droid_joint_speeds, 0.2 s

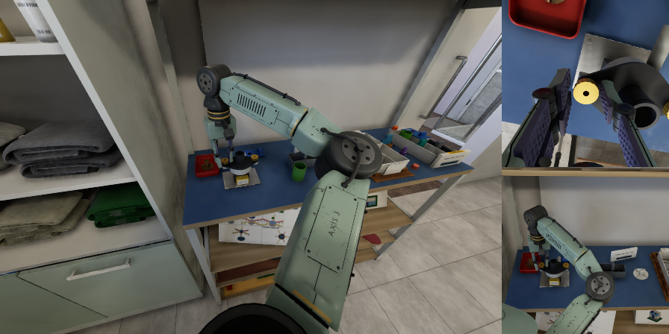R joints 37 107 -73 92 109 -105 32, 720 107 104, -1 0 -100, 48 -88 0, 31. Torso joints 572. Camera 242 2 453, 78 2 -63, 3 -100 0

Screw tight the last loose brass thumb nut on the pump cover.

[-0.01, -0.05, 0.05, 0.01, -0.06, -0.02, -2.18, 0.74, -0.001]
